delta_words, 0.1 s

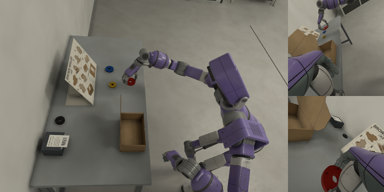R 27 1142 1073, 0 100 1, -82 0 -57, 63, tips 15 7 125, 22 85 125, 4 86 125, -13 80 122. L 267 1091 452, 0 100 0, 42 -1 -91, 41, tips 15 -19 124, 21 -75 125, 4 -75 125, -12 -76 121. Base. Camera 2054, 8 77 63, 99 -11 0

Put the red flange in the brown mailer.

R right 20 up 22 near 49 ccw 4 close 14t502544490i499472495m501482497r501494499 L right 0 close 1t500500500i500500500m500500500r500501500 B500500500
